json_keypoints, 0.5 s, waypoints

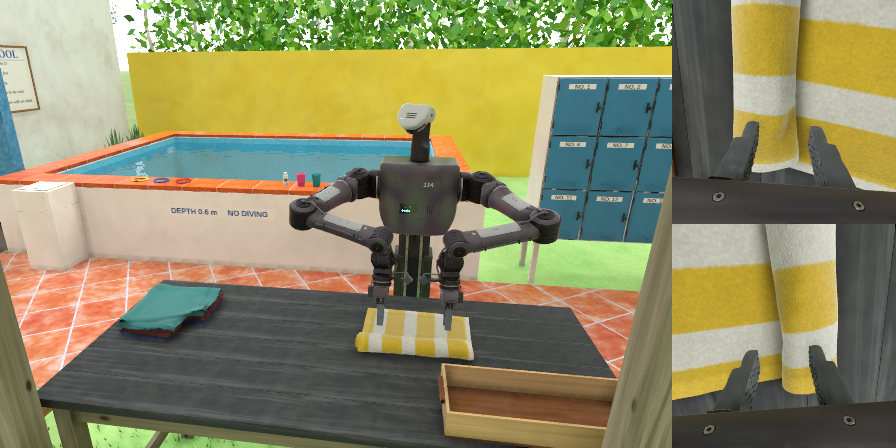R 421 -110 84, 27 0 -96, 96 0 27, 43. L 418 110 84, 27 0 -96, -96 0 -27, 43. Base. Camera 1750 -44 898, -93 -15 -34, -16 99 -1
{"right": {"points": [388.7, -110.0, 199.4, 390.4, -110.2, 75.4, 450.7, -110.0, 92.0]}, "left": {"points": [386.0, 110.6, 199.8, 387.9, 110.4, 75.8, 448.4, 110.4, 92.6]}, "base": [0.0, 0.0, 0.000]}

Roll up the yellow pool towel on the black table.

{"right": {"points": [463.4, -108.8, 201.1, 426.6, -108.9, 82.0, 494.1, -108.8, 80.3]}, "left": {"points": [461.7, 110.6, 201.1, 425.3, 110.7, 81.9, 493.0, 110.7, 80.4]}}
